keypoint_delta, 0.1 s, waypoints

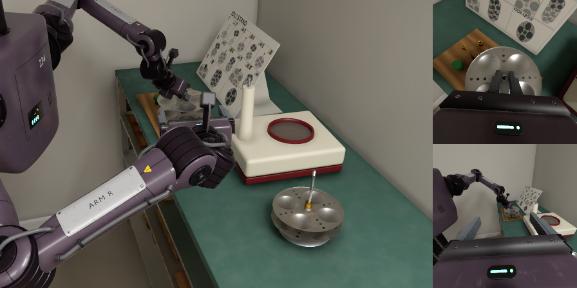R -30 470 879, -18 9 98, 98 -2 18, 110. L -82 734 1498, 39 71 59, 83 0 -55, 18. Base. Camera 837, 2 52 85, 100 -4 0

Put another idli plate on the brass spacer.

R500500500500500500500500500 L529490493486500509517500489 B500500500
